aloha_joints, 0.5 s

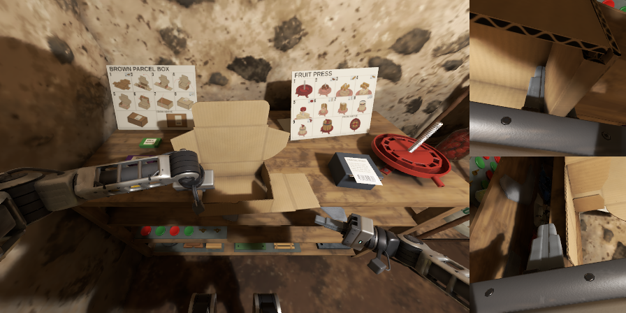R joints -23 56 -12 89 152 -54 -33, 331 -271 784, 47 86 -20, 9 18 98, 0. L joints 58 37 -82 113 42 -86 80, 425 118 822, 34 3 -94, -7 100 0, 9. Torso joints 407. Base. Head 0 45. Camera 119 0 1282, 71 0 -71, 0 -100 0
[1.013, 0.644, -1.433, 1.979, 0.738, -1.496, 1.394, 0.08, -0.400, 0.970, -0.215, 1.557, 2.660, -0.938, -0.575, 0.00, 0.407, 0.000, 0.000, 0.000, -0.001, 0.786]

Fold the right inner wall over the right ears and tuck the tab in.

[0.997, 0.635, -1.445, 1.951, 0.726, -1.476, 1.398, 0.04, -0.322, 1.006, -0.168, 1.702, 2.406, -0.822, -0.235, 0.00, 0.405, 0.000, 0.000, 0.000, 0.000, 0.785]
